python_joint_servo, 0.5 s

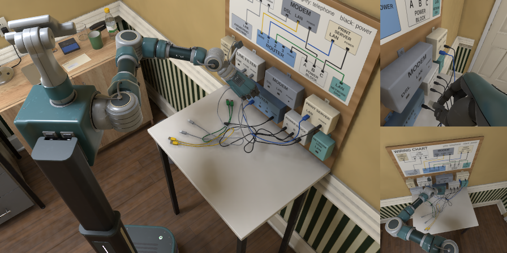R joints 89 -13 99 109 -97 -36 58, 375 -580 271, 32 -37 -87, -75 -66 1, 0, tips 17 37 124, 17 58 125, 6 45 62, -10 43 56, -22 42 51. Torso joints 866. Base. Camera -626 -485 1248, 64 11 -76, 8 -99 -8
arm.servo_j([1.555, -0.218, 1.729, 1.900, -1.695, -0.631, 1.013])
arm.gripper.move(0.000)
arm.move_thumb(0.017, 0.037, 0.124)
arm.move_index(0.017, 0.058, 0.125)
arm.move_middle(0.006, 0.045, 0.062)
arm.move_ring(-0.010, 0.043, 0.056)
arm.move_little(-0.022, 0.042, 0.051)
torso.move(0.866)
base.move(0.000, 0.000, 0.000)

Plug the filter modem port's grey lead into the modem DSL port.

arm.servo_j([1.518, -0.152, 1.725, 1.782, -1.669, -0.605, 1.012])
arm.move_thumb(0.021, 0.054, 0.117)
arm.move_index(0.020, 0.041, 0.118)
arm.move_middle(0.006, 0.045, 0.063)
arm.move_little(-0.021, 0.042, 0.051)
